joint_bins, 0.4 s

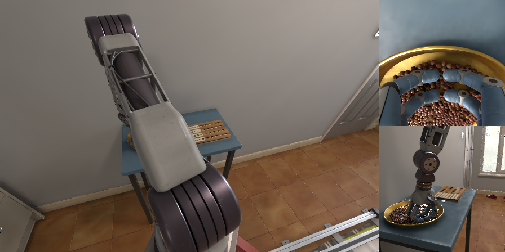R joints 39 59 102 -35 14 -9, 645 -388 5, 2 -19 -98, 100 8 1, 4, tips 18 -10 130, 18 10 130, -18 11 131, -18 -11 131. Torso joints 528. Head -69 42. Camera 172 112 707, 27 -70 -66, -93 -36 0

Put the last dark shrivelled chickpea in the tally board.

128 128 128 128 128 128 0 128 132 128 128 125 127 128 124 128 128 132 128 128 128 128
